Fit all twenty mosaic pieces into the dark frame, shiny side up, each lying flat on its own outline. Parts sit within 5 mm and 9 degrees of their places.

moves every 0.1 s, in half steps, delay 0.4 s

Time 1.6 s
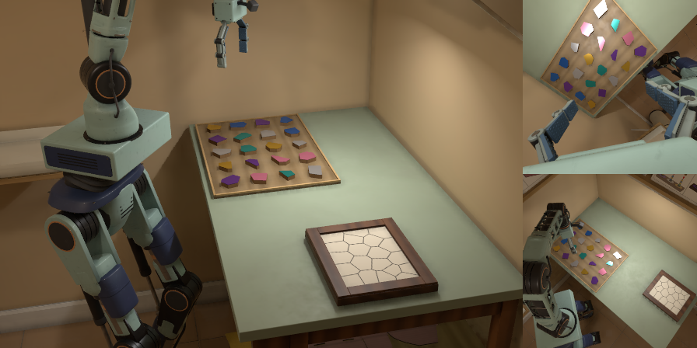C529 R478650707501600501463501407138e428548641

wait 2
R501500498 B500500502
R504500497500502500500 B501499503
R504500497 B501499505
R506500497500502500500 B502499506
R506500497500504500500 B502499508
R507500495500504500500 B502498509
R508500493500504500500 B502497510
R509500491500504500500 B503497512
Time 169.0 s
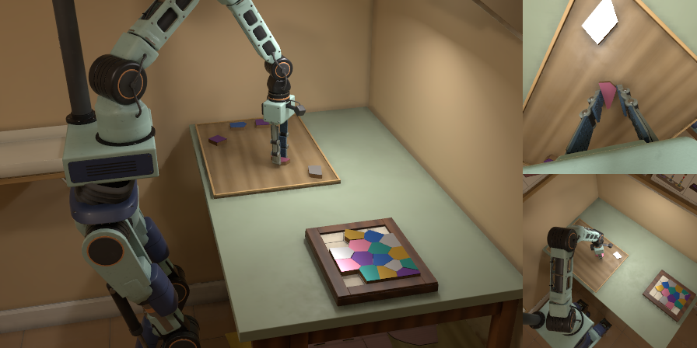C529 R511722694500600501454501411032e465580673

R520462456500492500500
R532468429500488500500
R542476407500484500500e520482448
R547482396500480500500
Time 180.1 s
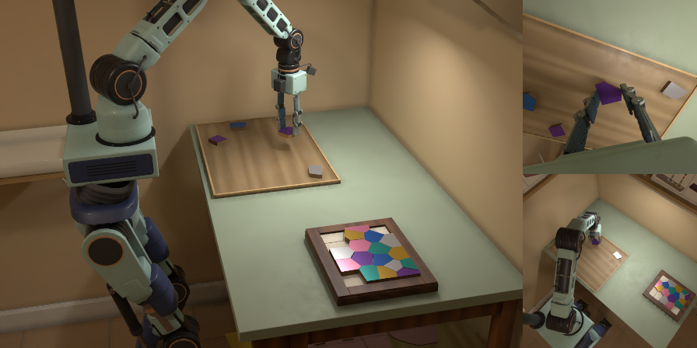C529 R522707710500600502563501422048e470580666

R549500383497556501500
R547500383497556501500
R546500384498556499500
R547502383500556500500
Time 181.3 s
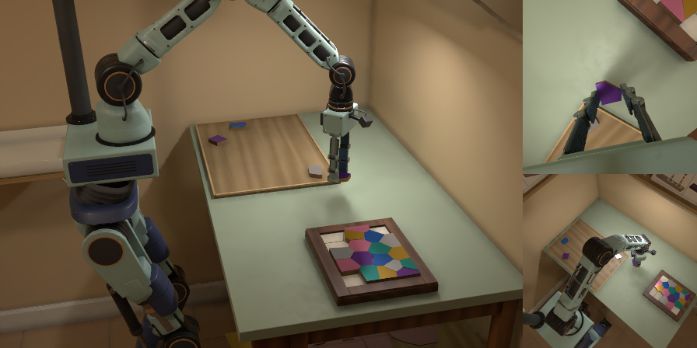C529 R554708633501600501442501418048e485583639

R546508389498554499500
R541512404498546499500
R533514423499536497500
R522514448499526497500
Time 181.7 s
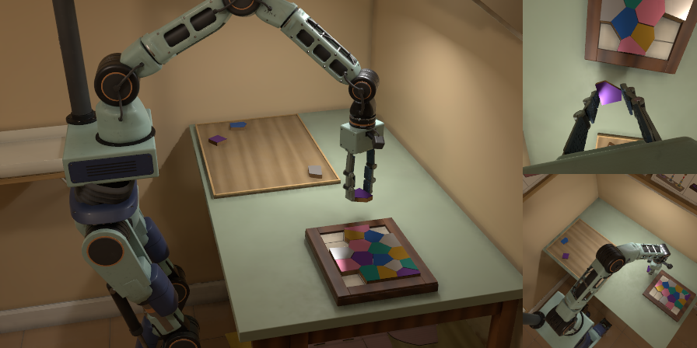C529 R564708608501600501413501450048e493592628

R512514468500516500500
R506510485
hold
hold
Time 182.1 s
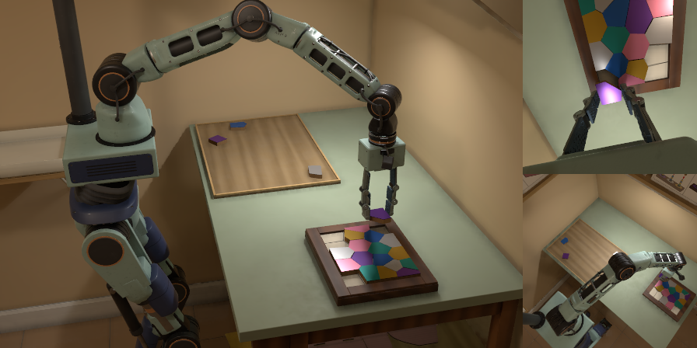C529 R571711591501600501403501477048e498602619

hold
R501504503498500499500
R501508503
R501514503
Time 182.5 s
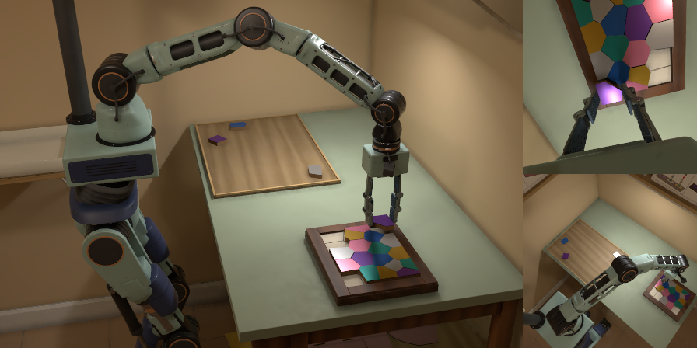C529 R572712589501600500402501480048e498604618

R500516500
R496510495
R493502492501500498500
R495500493
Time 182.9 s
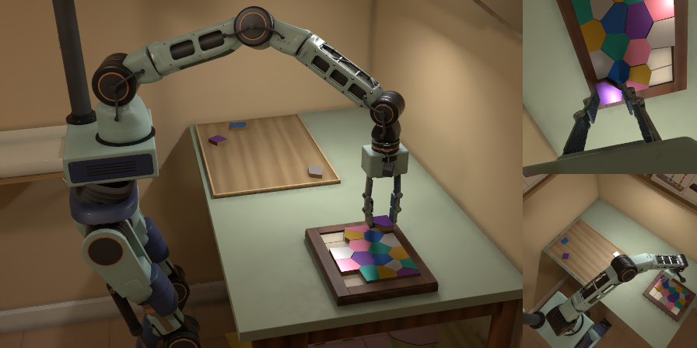C529 R572714589501600500402501480048e499605619

R497502496
R498504499
hold
R500502500
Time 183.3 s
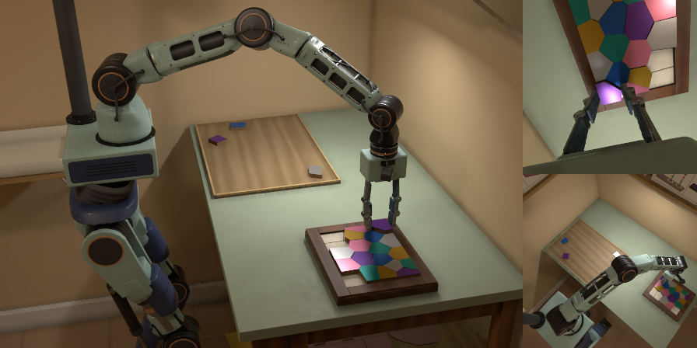C529 R571715588502600500402502480048e498605618

hold
hold
hold
R500500500500500500510
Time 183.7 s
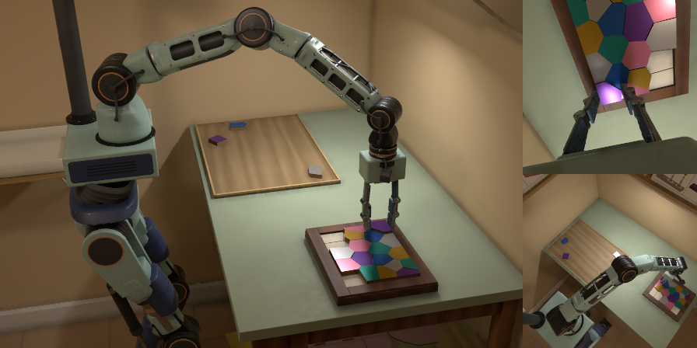C529 R571716588502600500402502480048e498605618

R500500500500500500505
hold
hold
R500490500e501498507
R500474500
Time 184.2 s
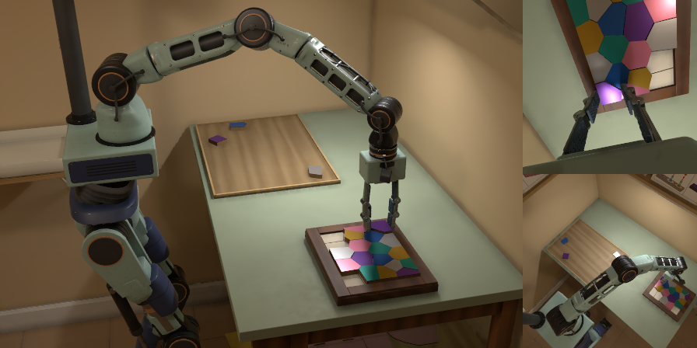C529 R571716588502600500402502480054e499605618

R495468509500498500506
R487474520500496500500
R476482546500490500500
R460488578499482502500
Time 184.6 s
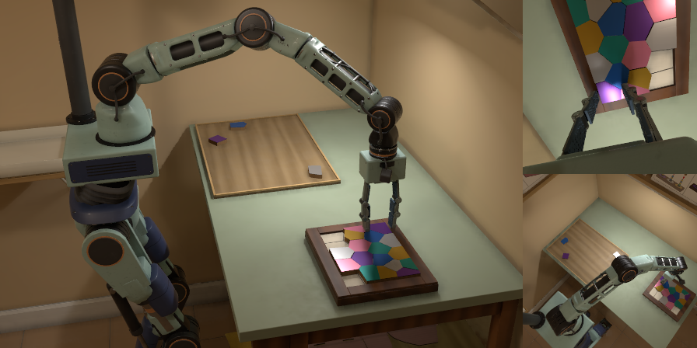C529 R571715588502600500402501480054e498604619

R446492600499478502500
R439496610499476502500
R438498612501474503500
R437498614501474503500
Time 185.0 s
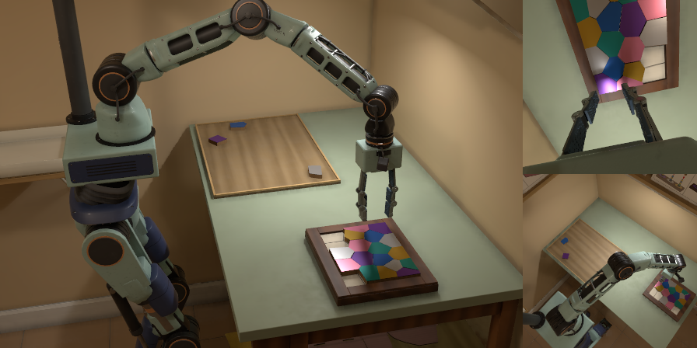C529 R567709595502600500403502474059e494594625

R437500614499474502500
R438500615499474502500
R438500615502474501500
R436500615502474501500
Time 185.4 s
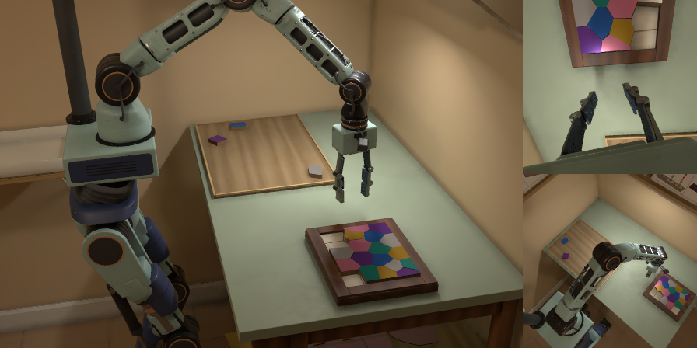C529 R554709619501600500410501456060e486583638

R438498612501474503500
R438498616501474503500
R438500615499474502500
R439500613500474500500
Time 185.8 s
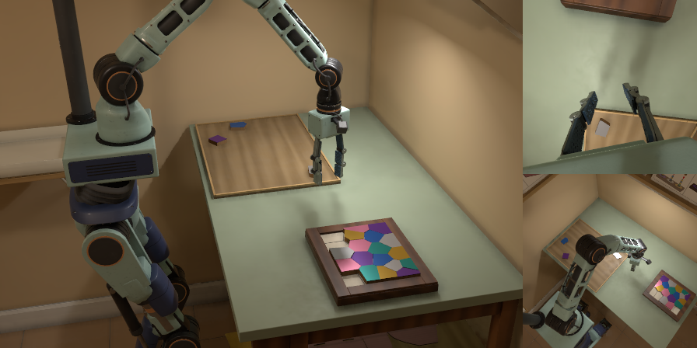C529 R540709644502600500420502439060e476576649

R438500616502474501500
R438500615502474501500
R438500615499474502500
R438500615499474502500
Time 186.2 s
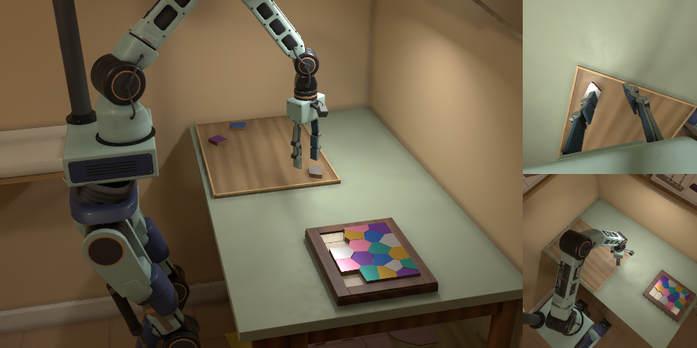C529 R526708669501600500434501425060e467573660

R438500615502474501500
R439502613502474501500
R438502615502474501500
R438502615500474500500
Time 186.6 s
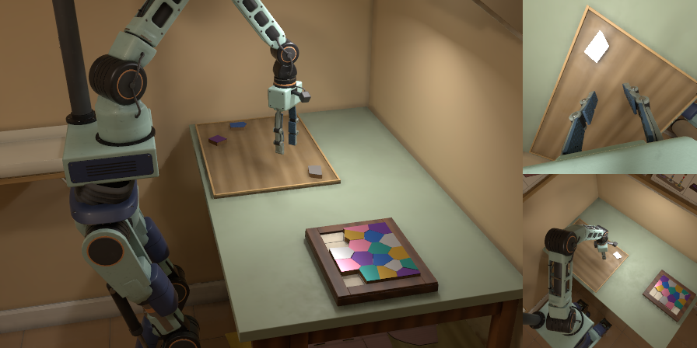C529 R513708694501600500450500413060e459573671

R439502613500474500500
R438504616502474501500
R438508615502476501500
R438512615503474499500
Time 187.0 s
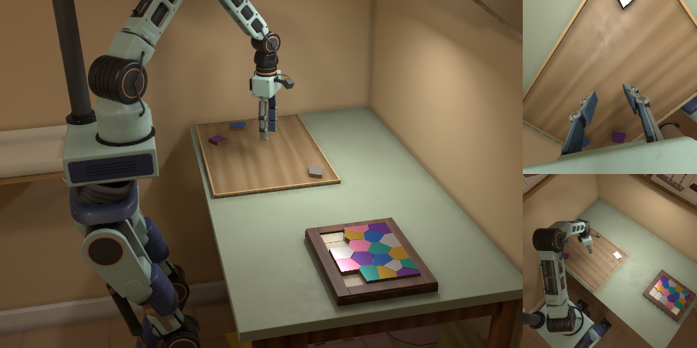C529 R499709719500600500468500405060e451577681

R444514604503476499500
R452516588502480501500
R465518563502486501500
R476520542503490499500
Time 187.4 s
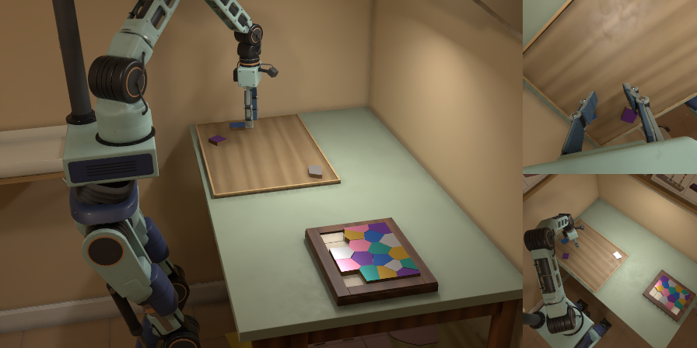C529 R485710744500600500487500401060e445585691

R488516523503494499500
hold
hold
hold
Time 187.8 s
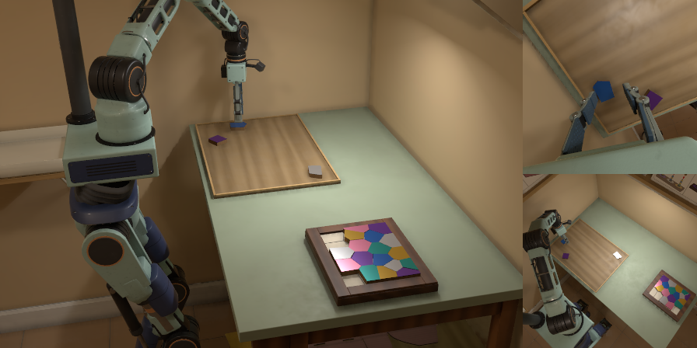C529 R476713761499600500500500400060e441594698

R500500500
R500508500500500500496
R502524501
R502530501500502500491
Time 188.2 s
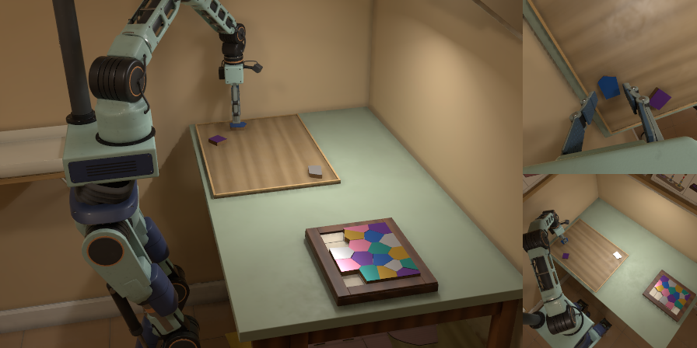C529 R475715763500600501502501400060e441595698

R502526501
R501516498
R500508500
R500502500
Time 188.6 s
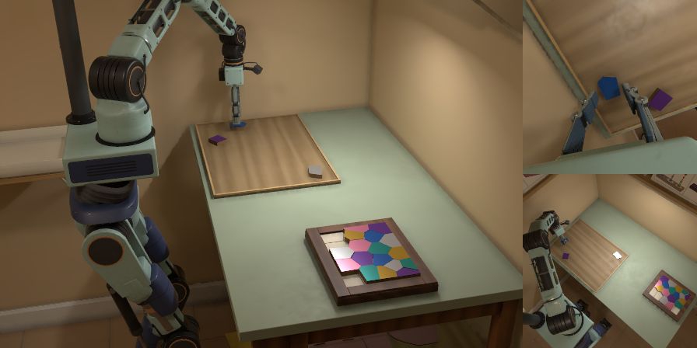C529 R475718763500600501502501400054e442597700

hold
R500500500500500500489
hold
hold
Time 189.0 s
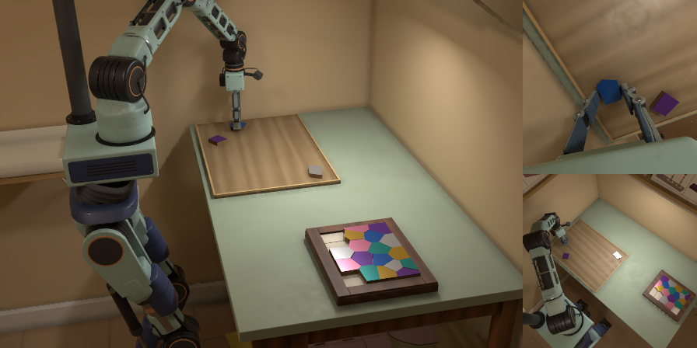C529 R475721763500600501501501400050e442599700

hold
R500490500
R500474500500500500495
R502462492
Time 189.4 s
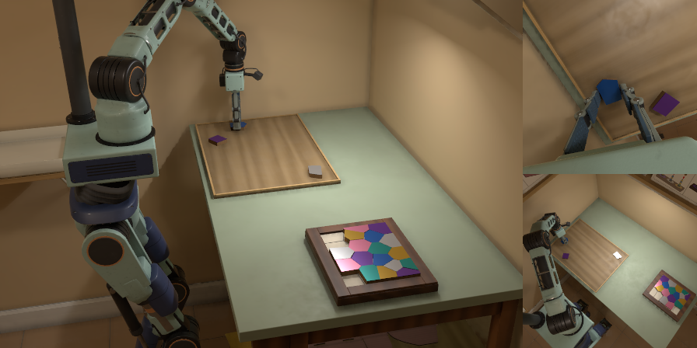C529 R475721763500600501501501400043e442599700

R507458477
R519462449
R530466416498498499500e507440461
R537474393e512436450
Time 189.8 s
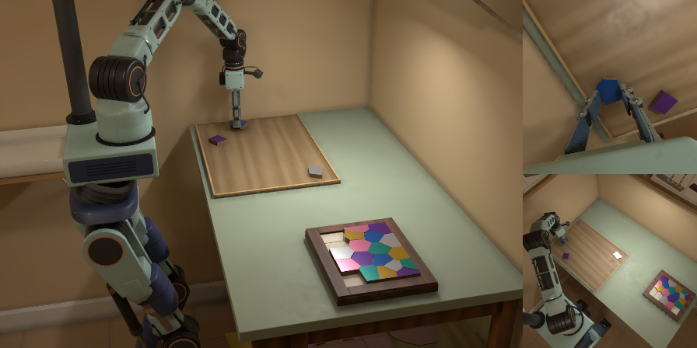C529 R475718763500600501501501400043e442595699

R541480382e520440443
R541488377e525450443
R543492374497498501500e528456442
R542496375e530464446
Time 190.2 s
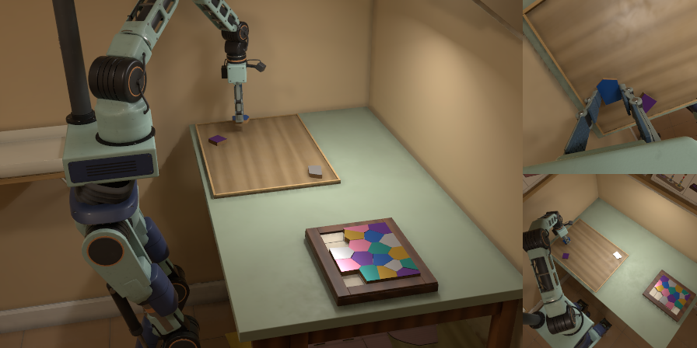C529 R480710749501600502502502400043e443582690

R544498376e531468444
R543500378e532474442
R542500375497498501500e532478442
R542500375e530482441
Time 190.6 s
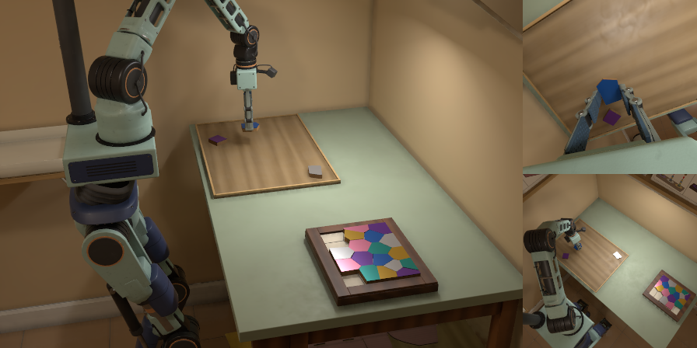C529 R489707722501600501503501400043e449572677

R543498378e531484440
R544500376e532488438
R543500378500498500500e531490440
R540500379
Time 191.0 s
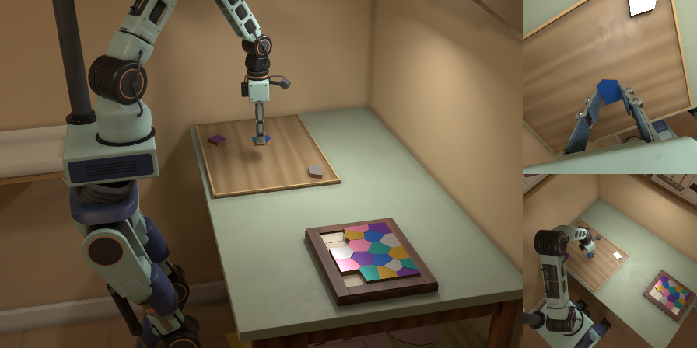C529 R499707695501600501504501400043e457567663

R543498378
R543500378
R543500378
R544500376497498501500
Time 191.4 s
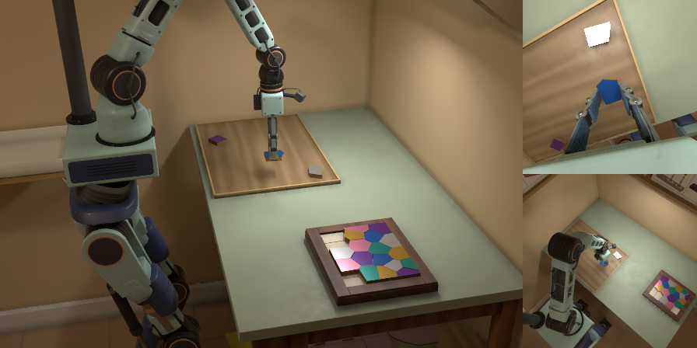C529 R509707668501600501505501400043e464564649

R544500376
R544502376
R544502376
R544500376499498497500
